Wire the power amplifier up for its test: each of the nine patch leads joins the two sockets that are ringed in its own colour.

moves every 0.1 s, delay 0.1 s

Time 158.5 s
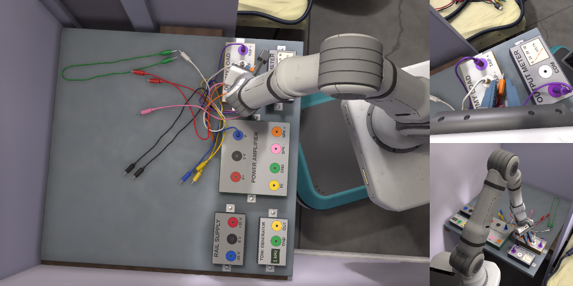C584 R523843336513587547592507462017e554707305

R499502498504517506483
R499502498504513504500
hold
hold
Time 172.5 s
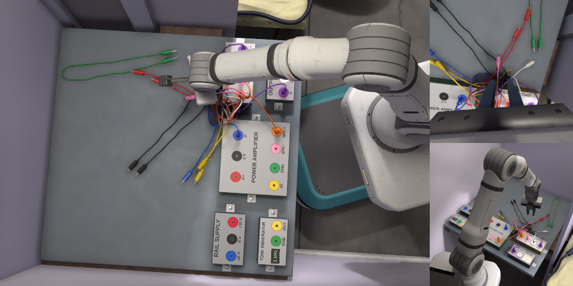C584 R489823320492600505484494599021e562701307

R498516501497506496500
R499510501499502498500
hold
R501500499
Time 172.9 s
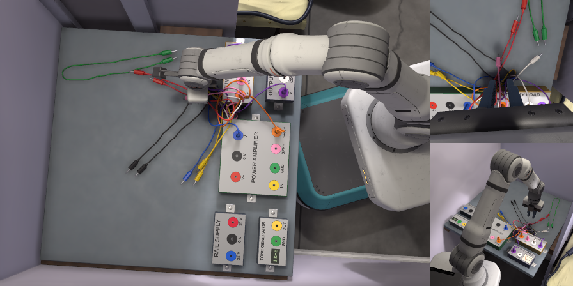C584 R488828321498600500497500600021e556706309

hold
R499501500500500501496
R492507498500501503500
R486516496500502505500
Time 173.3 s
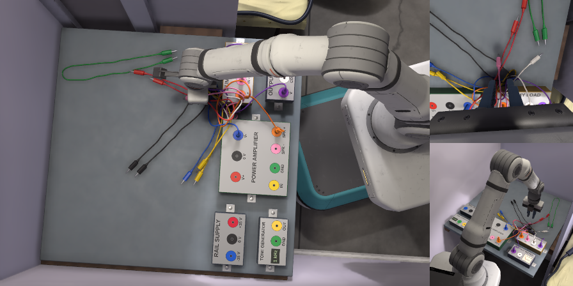C584 R488829320497600500497499600021e556706309

R485525496500502506500
R489531497500502507500
R495532499499501505500
R498530500499501503500
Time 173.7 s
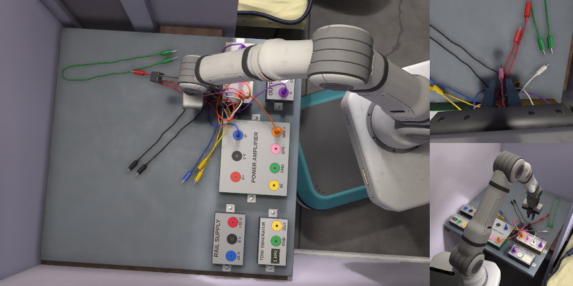C584 R482838319489599501500499600017e550710309

R499523500500501502500
R500516500
R500510500
R500505500
